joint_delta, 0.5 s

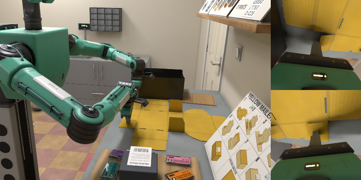R joints 66 22 -86 107 70 -71 82, 481 58 21, 0 35 -94, 2 -94 -35, 0. L joints 55 67 -67 117 78 -83 48, 480 334 37, -1 -10 -99, 1 -99 10, 0. Torso joints 662. Base. Camera 672 -1046 565, -13 94 -32, 99 15 2

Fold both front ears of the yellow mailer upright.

R495497496494496504498501 L500449513513565570541500 T499 B500500500
